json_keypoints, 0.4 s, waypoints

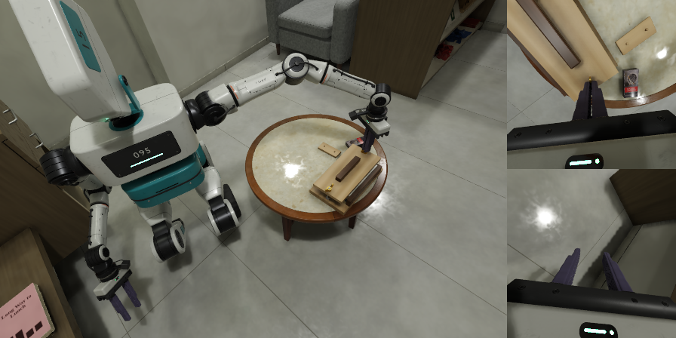R 333 -323 322, 57 0 -82, 71 -49 50, 50. L 247 775 522, 0 0 -100, -99 13 0, 3. Base. Camera 785 149 1364, -62 16 -77, 41 90 -14
{"right": {"points": [264.5, -322.6, 420.5, 308.6, -305.4, 304.9, 358.1, -339.7, 339.6]}, "left": {"points": [247.0, 774.2, 641.9, 235.3, 776.0, 521.9, 258.6, 773.0, 521.9]}, "base": [0.0, 0.0, 0.000]}

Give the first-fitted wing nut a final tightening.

{"left": {"points": [247.5, 773.7, 642.1, 237.8, 783.1, 522.2, 255.9, 765.7, 522.0]}, "base": [0.0, 0.1, 0.000]}
